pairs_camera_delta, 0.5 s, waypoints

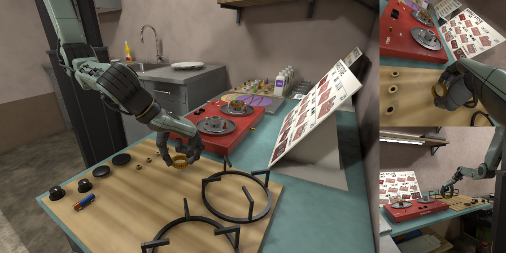R -28 90 558, 4 91 42, 96 -16 24, 41, tips 20 25 149, 31 86 150, 8 84 150, -14 51 68. Base. Camera 373, -4 -90 -43

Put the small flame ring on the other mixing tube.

position x=+92 y=-139 z=+99 rotation rx=-1.3 ry=-28.0 rz=-13.4 grip=-14 thumb thumb_x=+1 thumb_y=+16 thumb_z=-3 index index_x=-1 index_y=-9 index_z=-2 middle middle_x=+0 middle_y=-8 middle_z=-2 ring ring_x=+0 ring_y=+0 ring_z=+0 | base forward=+0 left=+0 turn_left=+0.0
